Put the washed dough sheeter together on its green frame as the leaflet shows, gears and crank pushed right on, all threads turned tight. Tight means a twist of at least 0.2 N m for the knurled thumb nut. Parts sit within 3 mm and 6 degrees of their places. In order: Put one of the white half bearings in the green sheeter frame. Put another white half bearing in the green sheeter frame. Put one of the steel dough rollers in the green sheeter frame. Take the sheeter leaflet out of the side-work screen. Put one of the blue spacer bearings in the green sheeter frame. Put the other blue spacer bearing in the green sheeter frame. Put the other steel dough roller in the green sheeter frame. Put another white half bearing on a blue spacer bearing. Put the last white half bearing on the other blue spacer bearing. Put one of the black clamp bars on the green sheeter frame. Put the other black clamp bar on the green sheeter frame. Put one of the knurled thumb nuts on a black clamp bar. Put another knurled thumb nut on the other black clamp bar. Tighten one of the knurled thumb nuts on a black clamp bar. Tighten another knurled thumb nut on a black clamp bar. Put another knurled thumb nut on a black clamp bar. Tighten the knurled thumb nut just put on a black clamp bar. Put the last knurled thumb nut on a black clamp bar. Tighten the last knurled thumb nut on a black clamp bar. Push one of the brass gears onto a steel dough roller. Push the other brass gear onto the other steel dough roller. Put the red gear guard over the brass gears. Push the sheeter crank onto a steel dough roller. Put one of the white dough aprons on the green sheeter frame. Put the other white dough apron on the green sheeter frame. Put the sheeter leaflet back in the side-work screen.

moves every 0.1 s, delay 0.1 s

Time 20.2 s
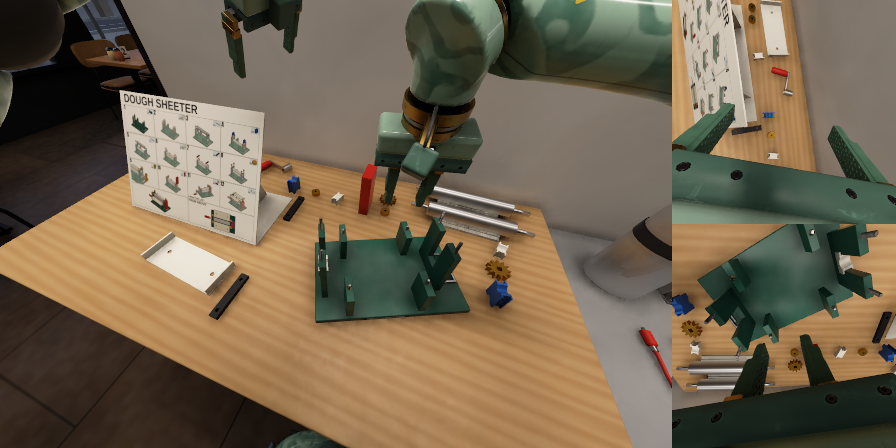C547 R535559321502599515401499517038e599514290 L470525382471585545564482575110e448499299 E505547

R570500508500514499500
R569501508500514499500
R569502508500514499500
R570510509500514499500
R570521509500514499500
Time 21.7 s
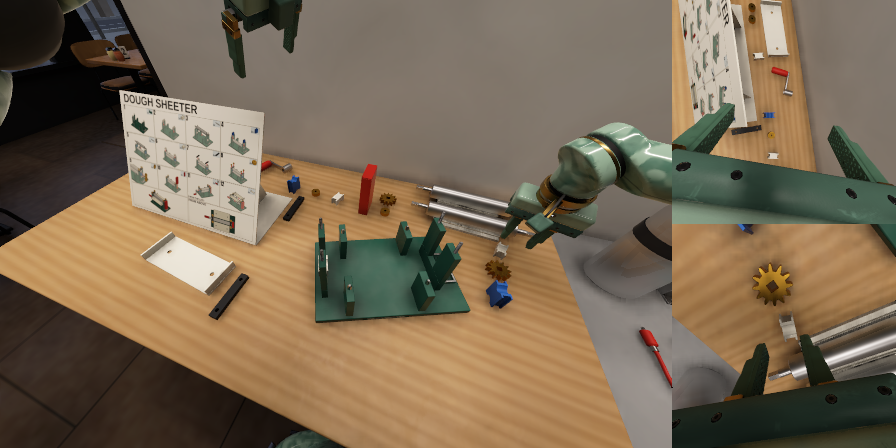C547 R603597331509599513420500560038e634535261 L470525382471585544564482575110e447499299 E505547

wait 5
R500498500
hold
hold
hold
R499505503
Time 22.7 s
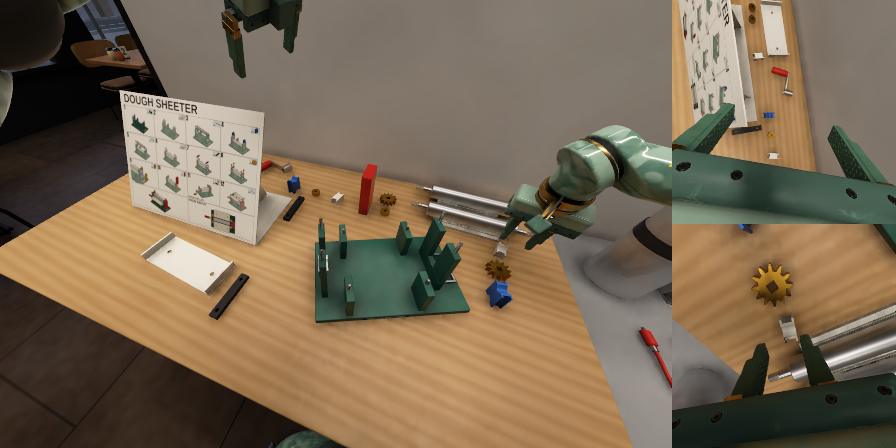C547 R603597331509599513420500560038e634535261 L470525382471585544564482575110e448499299 E505547

R498512507
R499516507
R501518505
R502517503
R501515501
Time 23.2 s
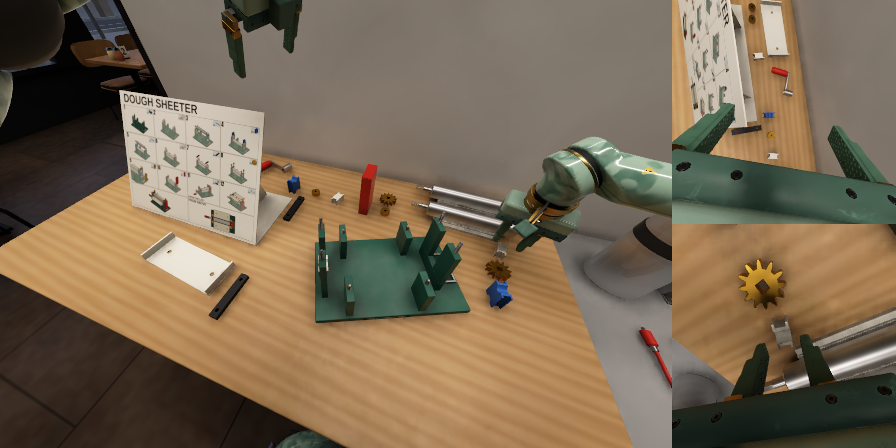C547 R603603334509599513420500560038e633538264 L470525382471585544564482575110e448499299 E505547

R500509500
R500504500
hold
hold
R500499499500500500476
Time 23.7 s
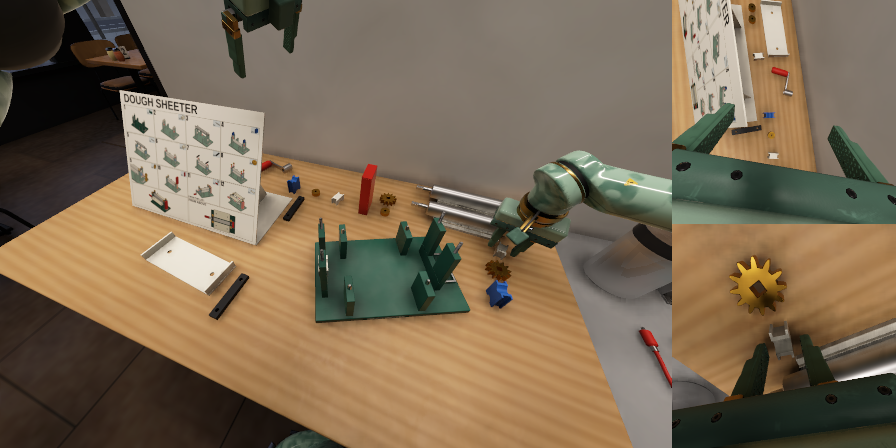C547 R603608335509599513420500560038e632540265 L470525382471585544564482575110e448499299 E505547

hold
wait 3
R500499500500500500495
hold
R500499500500500500504
hold
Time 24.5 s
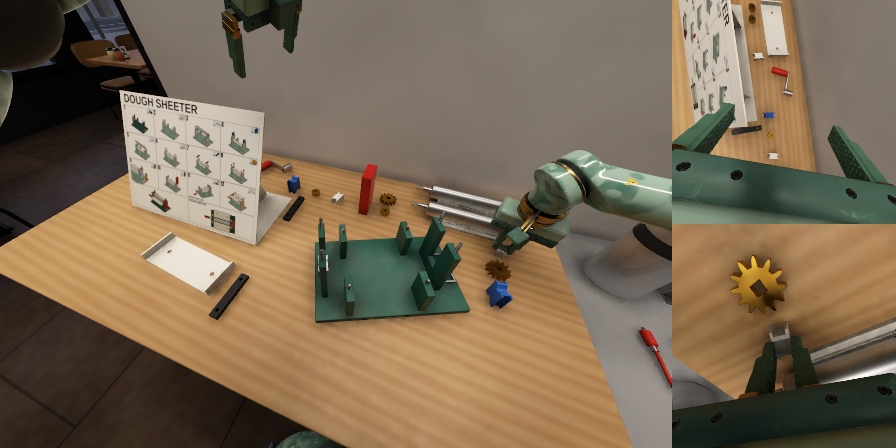C547 R603608335509599513420500560019e632540265 L470525382471585544564482575110e447499299 E505547

R500498499
R499492499
R499483499
R497470499500499500500
R493459498499497500500
R477454494499490501500
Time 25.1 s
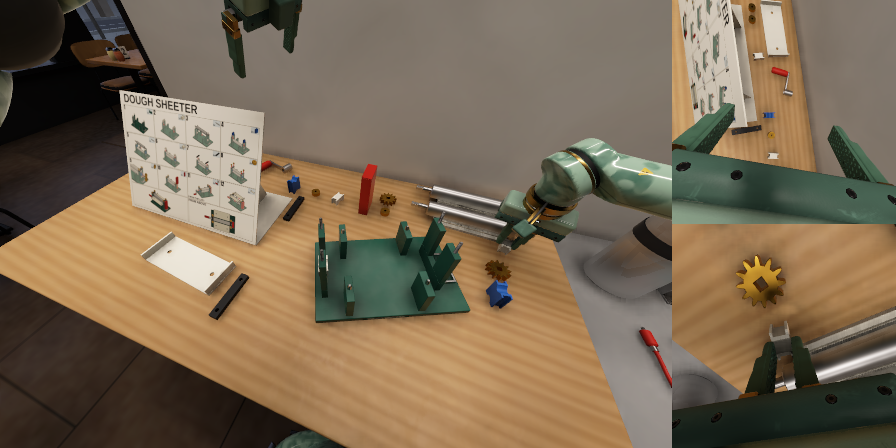C547 R603601334509599513420500559019e633537264 L470525382471585544564482575110e447499299 E505547

R460453489499483501500
R446453484499477500500
R437456482499474501500
R433468481499472501500
R434480481499472501500
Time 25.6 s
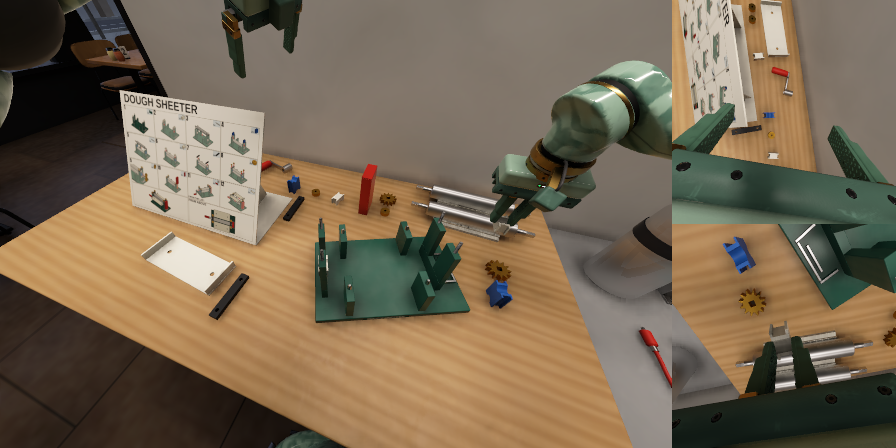C547 R581577328504599514405499531019e629526267 L470525382471585544564482575110e448499299 E505547

R443492483500476501500
R455499487500481501500
R473506492500488501500
R488509496
R496507498
